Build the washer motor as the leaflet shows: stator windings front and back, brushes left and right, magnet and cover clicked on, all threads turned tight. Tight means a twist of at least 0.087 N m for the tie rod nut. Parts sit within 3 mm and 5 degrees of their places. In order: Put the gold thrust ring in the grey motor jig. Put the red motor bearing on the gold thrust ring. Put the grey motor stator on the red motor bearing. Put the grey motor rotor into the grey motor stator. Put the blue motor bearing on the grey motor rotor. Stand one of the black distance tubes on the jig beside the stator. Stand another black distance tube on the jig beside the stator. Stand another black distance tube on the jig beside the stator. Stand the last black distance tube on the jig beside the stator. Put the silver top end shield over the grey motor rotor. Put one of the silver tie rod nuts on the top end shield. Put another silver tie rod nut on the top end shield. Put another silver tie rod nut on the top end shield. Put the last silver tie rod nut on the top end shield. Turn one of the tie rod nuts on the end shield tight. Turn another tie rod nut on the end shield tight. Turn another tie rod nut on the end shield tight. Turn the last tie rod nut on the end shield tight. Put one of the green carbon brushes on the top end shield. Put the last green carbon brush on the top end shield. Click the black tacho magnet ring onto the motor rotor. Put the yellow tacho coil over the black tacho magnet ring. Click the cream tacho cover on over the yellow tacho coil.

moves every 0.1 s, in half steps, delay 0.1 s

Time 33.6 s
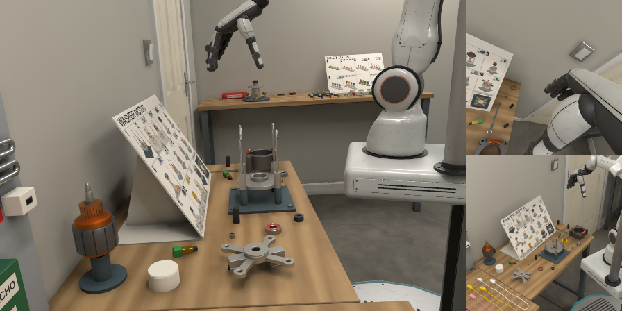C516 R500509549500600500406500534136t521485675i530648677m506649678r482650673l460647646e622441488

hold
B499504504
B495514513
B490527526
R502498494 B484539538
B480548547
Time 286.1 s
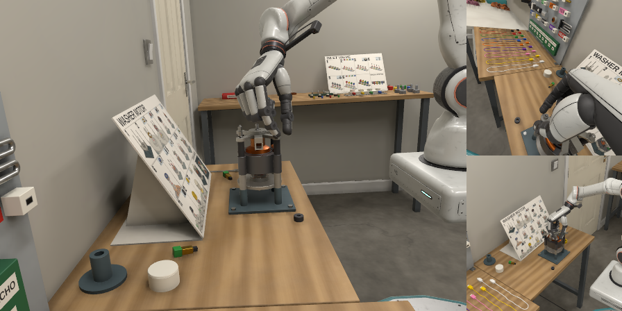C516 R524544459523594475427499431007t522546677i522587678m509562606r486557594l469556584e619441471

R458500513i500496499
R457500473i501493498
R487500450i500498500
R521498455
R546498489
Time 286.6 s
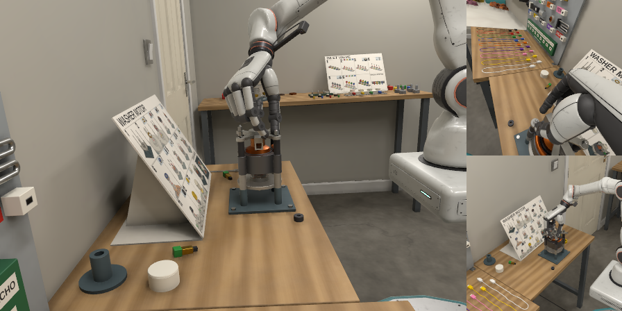C516 R517544456524594476428500431011t515542677i522586678m509562606r486557594l469556584e613443472

R549502524t508507499
R517500547
R486498549t501501500i500501500
R480500537t499500500i500497499
Ri501492498
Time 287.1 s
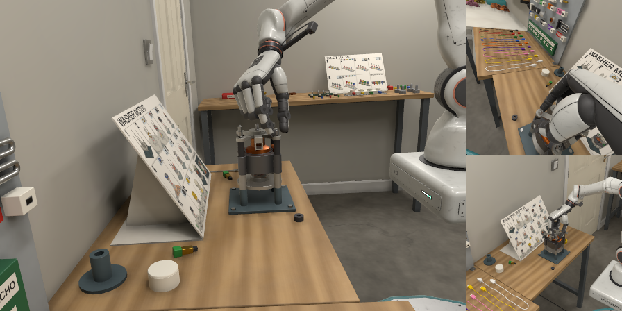C516 R521544463523594475428499431008t522547677i522592679m509562606r486557594l469556584e617442472

R502500504i500494498
hold
Ri500494498
R493500492i501493498
R471500471
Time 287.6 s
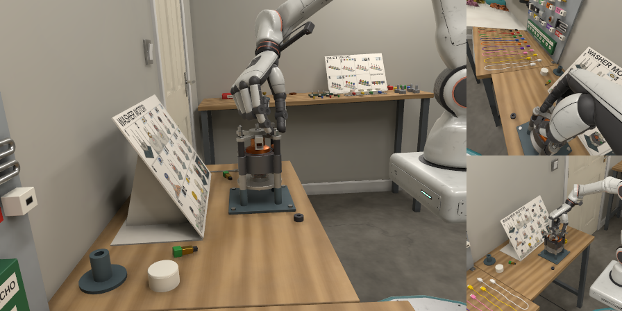C516 R521544464523594474427499431007t521547677i522588678m509562606r486557594l469556584e615442473

R472498454
R501500448i499502501
R533498469i499504502
R551500505t506505499
R539500534t507507499
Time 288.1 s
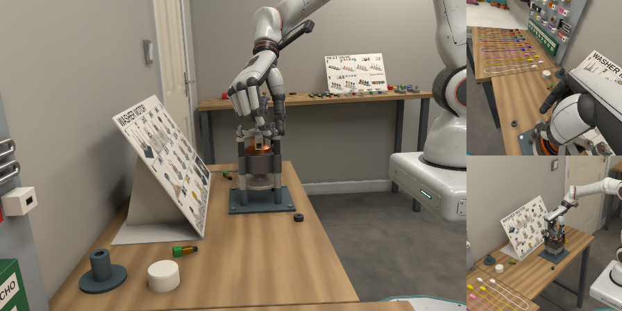C516 R521544455524594475428500431009t519544677i522586678m509562606r486557594l469556584e616442471

R504498552t502502500
R472500534
R453502500t499499500i500493498
R466500462i500495498
R500498446i500499499
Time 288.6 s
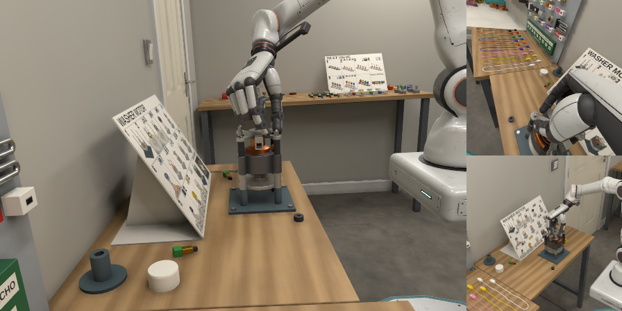C516 R517544460524594474428499431006t522547677i522586678m509562606r486557594l469556584e613443473

R534498468i500501500
R552500504
R537500537t507508499
R502498554t502502500
R472500534t500501500
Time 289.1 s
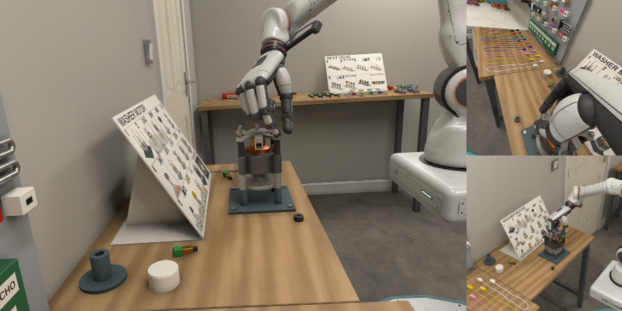C516 R524544459523594474427499431008t522547676i522590679m509562606r486557594l469556584e619441471

R454500498t499499500
R467500463i500495499
R501500448i500499500
R532498467
R550498502
